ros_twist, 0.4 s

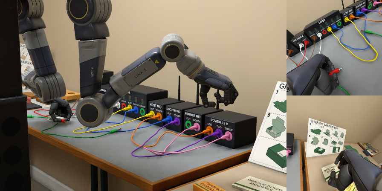R 361 -471 210, 24 4 -97, 71 -69 15, 12, tips 17 28 106, 17 66 107, 6 43 74, -10 40 66, -21 39 60. L 284 338 9, -1 -22 -98, -100 3 1, 0, tips 19 -35 106, 18 -57 108, 6 -44 64, -10 -41 57, -22 -41 52. Base. Camera -620 -1300 504, 62 75 -20, 77 -64 0

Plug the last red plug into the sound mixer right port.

right_twist: {linear: {x: 0.000, y: 0.000, z: 0.000}, angular: {x: 0.00, y: 0.00, z: 0.00}}
right_gripper: {position: 0.012}
right_thumb: {thumb_x: 0.000, thumb_y: 0.000, thumb_z: 0.000}
right_index: {index_x: 0.000, index_y: 0.000, index_z: 0.000}
right_middle: {middle_x: 0.000, middle_y: 0.000, middle_z: 0.000}
right_ring: {ring_x: 0.000, ring_y: 0.000, ring_z: 0.000}
right_little: {little_x: 0.000, little_y: 0.000, little_z: 0.000}
left_twist: {linear: {x: 0.065, y: -0.011, z: 0.117}, angular: {x: 0.00, y: 0.02, z: 0.51}}
left_gripper: {position: 0.000}
left_thumb: {thumb_x: 0.000, thumb_y: 0.000, thumb_z: 0.000}
left_index: {index_x: 0.000, index_y: 0.000, index_z: 0.000}
left_middle: {middle_x: 0.000, middle_y: -0.002, middle_z: -0.001}
left_ring: {ring_x: -0.001, ring_y: -0.003, ring_z: -0.002}
left_little: {little_x: 0.000, little_y: 0.000, little_z: 0.000}
cmd_vel: {linear: {x: 0.000, y: 0.000}, angular: {z: 0.000}}
